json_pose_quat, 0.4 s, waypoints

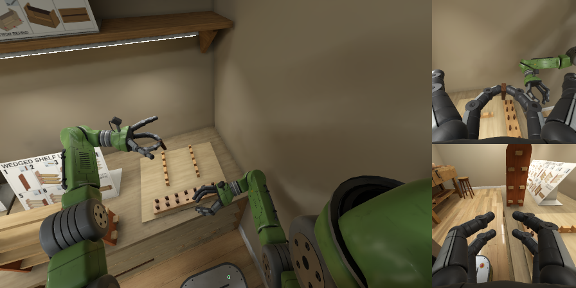R 381 -38 985, 0 97 -26, 100 0 0, 30, tips 18 -23 146, 18 23 146, -18 23 146, -18 -23 146. L 579 52 1209, -13 -97 -19, -99 13 0, 126, tips 18 102 129, 18 -101 130, -18 -10 146, -18 10 146. Base. Head -18 48. Camera 108 -24 1651, 64 -21 -74, -31 -95 0
{"right": {"position": [0.381, -0.038, 0.985], "rotation": [0.431, -0.562, -0.560, -0.430], "gripper": 0.030, "thumb": [0.018, -0.023, 0.146], "index": [0.018, 0.023, 0.146], "middle": [-0.018, 0.023, 0.146], "ring": [-0.018, -0.023, 0.146]}, "left": {"position": [0.579, 0.052, 1.209], "rotation": [0.479, 0.510, -0.580, 0.417], "gripper": 0.126, "thumb": [0.018, 0.102, 0.129], "index": [0.018, -0.101, 0.130], "middle": [-0.018, -0.010, 0.146], "ring": [-0.018, 0.010, 0.146]}, "base": [0.000, 0.000, 0.000], "head": [-0.315, 0.836]}

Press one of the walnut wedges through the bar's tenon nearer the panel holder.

{"right": {"thumb": [0.018, -0.024, 0.146], "index": [0.018, 0.022, 0.146], "middle": [-0.018, 0.022, 0.146], "ring": [-0.018, -0.024, 0.146]}, "left": {"position": [0.587, 0.056, 1.240], "rotation": [0.488, 0.501, -0.577, 0.423], "middle": [-0.018, 0.003, 0.140], "ring": [-0.018, -0.004, 0.139]}}
